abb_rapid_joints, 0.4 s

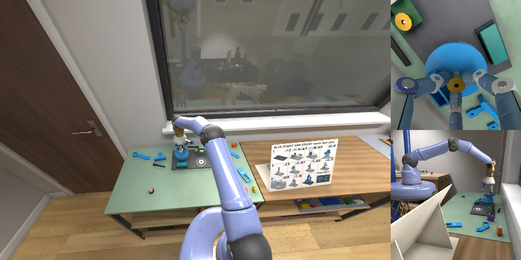R joints -6 64 27 59 -27 63 -87, 636 198 897, 0 0 -100, -49 87 0, 20, tips 0 -17 146, 16 9 146, -15 9 146. Torso joints 591. Base. Camera 24 145 1622, 74 -6 -66, -8 -100 0
MoveAbsJ [-6.3,64.0,27.0,59.1,-27.4,62.7,-87.1], vmax, fine, tool0;
g_MoveTo 19.9;
Set_thumb [0.0,-17.4,145.7];
Set_index [16.1,9.2,145.9];
Set_middle [-15.4,9.0,145.6];
Set_torso [590.7];
Set_base [0.0,0.0,0.0];

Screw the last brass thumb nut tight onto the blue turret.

MoveAbsJ [-6.1,65.1,27.4,57.8,-27.0,63.5,-87.9], vmax, fine, tool0;
g_MoveTo 5.0;
Set_thumb [0.0,-10.4,143.0];
Set_index [6.0,3.8,141.4];
Set_middle [-6.0,3.7,141.3];
